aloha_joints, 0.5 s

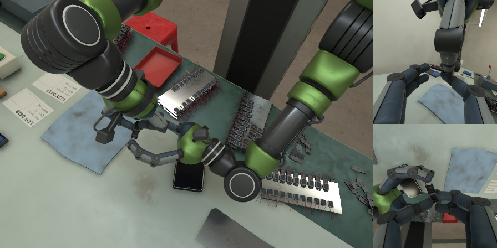R joints -16 8 96 40 -108 106, 437 -57 176, -18 -9 -98, 25 -97 4, 4, tips 0 -12 129, 12 12 132, -12 6 130. L joints -9 3 50 103 -96 -34, 456 -45 162, 57 -81 15, -82 -54 18, 21, tips 0 20 145, 12 -18 147, -12 -19 147. Torso joints 732. Camera 637 151 621, -49 -25 -84, -56 82 9
[-0.153, 0.057, 0.869, 1.792, -1.667, -0.597, 0.17, 0.000, 0.020, 0.145, 0.012, -0.018, 0.147, -0.012, -0.019, 0.147, -0.271, 0.131, 1.672, 0.703, -1.888, 1.859, 0.03, 0.000, -0.012, 0.129, 0.012, 0.012, 0.132, -0.012, 0.006, 0.130, 0.732]

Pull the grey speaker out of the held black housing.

[-0.153, 0.056, 0.870, 1.794, -1.668, -0.595, 0.17, 0.000, 0.019, 0.146, 0.012, -0.018, 0.147, -0.012, -0.018, 0.146, -0.273, 0.132, 1.670, 0.699, -1.887, 1.859, 0.06, 0.000, -0.014, 0.129, 0.012, 0.014, 0.132, -0.012, 0.009, 0.130, 0.732]
